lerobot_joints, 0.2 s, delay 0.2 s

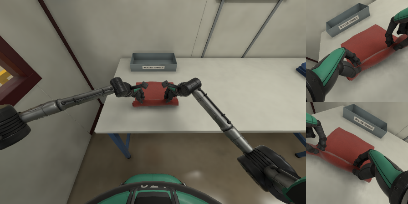R joints 29 24 -33 99 27 -70 37, 535 -84 853, -6 26 -96, 100 6 -5, 6, tips 16 36 124, 23 57 124, 7 58 124, -10 43 56, -22 42 51. L joints 63 42 -79 99 41 -53 67, 531 66 853, -6 -26 -96, -100 7 4, 3, tips 15 -37 124, 23 -54 124, 6 -55 125, -10 -43 56, -22 -42 51. Torso joints 290. Base. Head 0 46. Camera 114 0 1340, 64 0 -77, 0 -100 0
{"right_j1.pos": 29.3, "right_j2.pos": 24.1, "right_j3.pos": -32.5, "right_j4.pos": 98.9, "right_j5.pos": 27.2, "right_j6.pos": -70.0, "right_j7.pos": 37.3, "right_grip.pos": 6, "right_thumb_x.pos": 15.5, "right_thumb_y.pos": 36.5, "right_thumb_z.pos": 123.9, "right_index_x.pos": 23.4, "right_index_y.pos": 56.6, "right_index_z.pos": 124.3, "right_middle_x.pos": 6.6, "right_middle_y.pos": 57.6, "right_middle_z.pos": 123.7, "right_ring_x.pos": -9.8, "right_ring_y.pos": 42.8, "right_ring_z.pos": 56.2, "right_little_x.pos": -21.8, "right_little_y.pos": 41.9, "right_little_z.pos": 51.3, "left_j1.pos": 62.8, "left_j2.pos": 41.7, "left_j3.pos": -78.8, "left_j4.pos": 99.1, "left_j5.pos": 41.4, "left_j6.pos": -53.1, "left_j7.pos": 67.2, "left_grip.pos": 3, "left_thumb_x.pos": 15.0, "left_thumb_y.pos": -37.0, "left_thumb_z.pos": 123.9, "left_index_x.pos": 23.2, "left_index_y.pos": -54.4, "left_index_z.pos": 124.5, "left_middle_x.pos": 6.1, "left_middle_y.pos": -55.4, "left_middle_z.pos": 124.5, "left_ring_x.pos": -10.1, "left_ring_y.pos": -43.1, "left_ring_z.pos": 56.0, "left_little_x.pos": -21.7, "left_little_y.pos": -42.0, "left_little_z.pos": 51.2, "t1.pos": 290.1, "forward.pos": 0.0, "left.pos": 0.0, "turn_left.pos": 0.0, "pan.pos": -0.1, "tilt.pos": 45.8}

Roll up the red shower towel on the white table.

{"right_j1.pos": 38.8, "right_j2.pos": 19.0, "right_j3.pos": -32.4, "right_j4.pos": 85.6, "right_j5.pos": 34.0, "right_j6.pos": -78.4, "right_j7.pos": 34.5, "right_grip.pos": 0, "right_thumb_x.pos": 17.6, "right_thumb_y.pos": 58.0, "right_thumb_z.pos": 115.3, "right_index_x.pos": 21.8, "right_index_y.pos": 47.8, "right_index_z.pos": 120.9, "right_middle_x.pos": 6.0, "right_middle_y.pos": 50.0, "right_middle_z.pos": 120.0, "right_ring_x.pos": -9.9, "right_ring_y.pos": 43.0, "right_ring_z.pos": 55.9, "right_little_x.pos": -21.4, "right_little_y.pos": 41.8, "right_little_z.pos": 51.4, "left_j1.pos": 66.9, "left_j2.pos": 35.2, "left_j3.pos": -77.3, "left_j4.pos": 85.9, "left_j5.pos": 58.3, "left_j6.pos": -58.5, "left_j7.pos": 56.2, "left_grip.pos": 0, "left_thumb_x.pos": 17.8, "left_thumb_y.pos": -58.6, "left_thumb_z.pos": 115.2, "left_index_x.pos": 21.2, "left_index_y.pos": -44.6, "left_index_z.pos": 120.5, "left_middle_x.pos": 5.5, "left_middle_y.pos": -46.3, "left_middle_z.pos": 120.4, "left_ring_x.pos": -10.2, "left_ring_y.pos": -43.4, "left_ring_z.pos": 55.8, "left_little_x.pos": -21.1, "left_little_y.pos": -41.3, "left_little_z.pos": 52.0, "t1.pos": 290.1, "forward.pos": 0.0, "left.pos": 0.0, "turn_left.pos": 0.0, "pan.pos": 0.0, "tilt.pos": 45.8}
